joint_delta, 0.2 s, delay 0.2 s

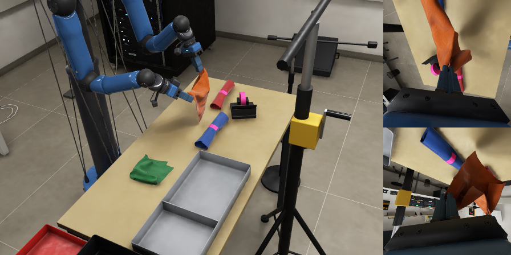R joints -3 0 111 31 -68 -55, 560 -82 221, 60 52 -61, -76 61 -23, 5. L joints -18 12 119 -7 -111 86, 517 102 267, 36 0 -93, -89 32 -34, 2. Torso joints 840. Base. Camera 1289 -1346 1165, -40 69 -60, 89 46 -6

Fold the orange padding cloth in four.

R513512503517464469495 L503495499502505483514 B500500500
